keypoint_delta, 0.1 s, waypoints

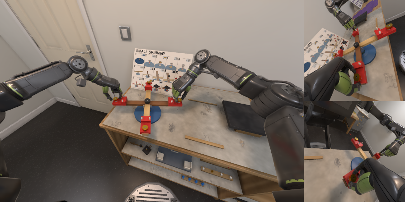R 154 378 410, 1 100 0, -88 1 -47, 11, tips 15 30 125, 15 67 126, 6 43 74, -10 41 66, -22 39 59. L -203 377 421, 0 100 0, -95 0 -31, 19, tips 15 -23 125, 16 -70 126, 7 -44 66, -10 -43 58, -22 -41 52. Base. Head 3 44. Camera 514, 0 69 72, 100 0 0

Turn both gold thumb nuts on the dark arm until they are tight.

R501501500497499487503499510t500504500i500494499m500500500r500500499l501500500 L500501500504499483497499515t500501500i500499500m499500506r500502505l501502506 B500500500 E504500
